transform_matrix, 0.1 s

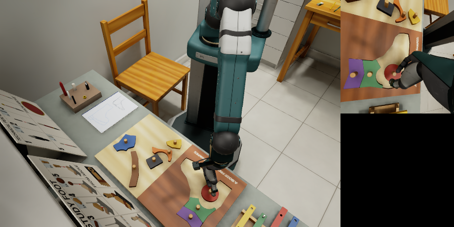R 616 168 50, 51 32 -80, -67 -43 -60, 7, tips 15 30 124, 19 59 108, 6 43 74. Base. Camera 975 164 814, -61 -25 -75, -38 93 0
matrix: 0.538 -0.673 0.507 0.616 -0.843 -0.430 0.324 0.168 0.000 -0.602 -0.799 0.050; gripper: 0.007; thumb: 0.015 0.030 0.124; index: 0.019 0.059 0.108; middle: 0.006 0.043 0.074
base: 0.000 0.000 0.000

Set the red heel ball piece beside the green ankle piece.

matrix: 0.538 -0.674 0.506 0.616 -0.843 -0.430 0.323 0.168 0.000 -0.601 -0.799 0.039; thumb: 0.015 0.029 0.124; middle: 0.006 0.044 0.075
